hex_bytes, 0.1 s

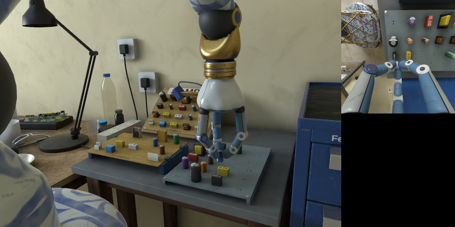R 91 205 485, 0 100 1, 86 -1 51, 8, tips 0 -13 146, 10 6 146, -11 6 146. Base. Camera 277, -1 24 97, 100 5 0

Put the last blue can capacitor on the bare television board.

8AD7EA7FB7F37FF602FFF800800800800800800800800800800800800
